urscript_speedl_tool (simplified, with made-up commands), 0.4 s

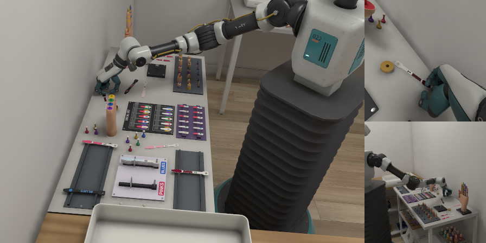R -218 853 1200, 3 100 1, -94 3 -34, 4, tips 18 33 106, 18 61 109, 7 44 74, -10 40 66, -21 39 60. Base. Camera 854, 7 63 78, 99 -11 0

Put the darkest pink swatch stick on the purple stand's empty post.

speedl(in_tool([0.080, -0.005, -0.109, -0.05, 0.01, 0.01]), a=5)
rq_move(244)
set_thumb([0.000, 0.000, 0.000])
set_index([0.002, 0.000, -0.003])
set_middle([0.000, 0.000, 0.000])
set_ring([0.000, 0.000, 0.000])
set_little([0.000, 0.000, 0.000])
set_base([0.000, 0.000, 0.000])
